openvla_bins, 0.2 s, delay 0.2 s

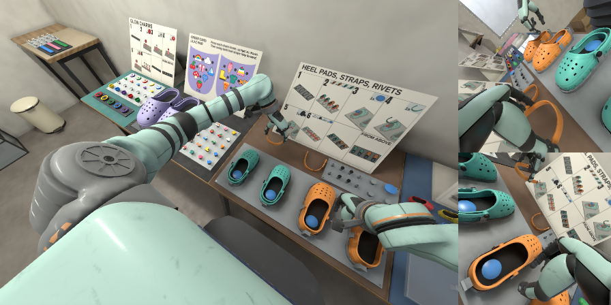R 303 176 450, 2 70 71, 31 -68 66, 16, tips 12 19 104, 13 58 105, 5 37 62. L 185 -63 640, 4 56 83, -82 -45 35, 46, tips 13 1 105, 13 -78 106, 5 -38 53. Base. Camera 594, -5 -55 -83

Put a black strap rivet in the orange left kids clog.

140 122 127 136 120 102 22 129 132 127 129 123 127 128 128 126 128 128 128 128 128 128 97 128 128 128 128 128 128 128 128 128 128 128 128
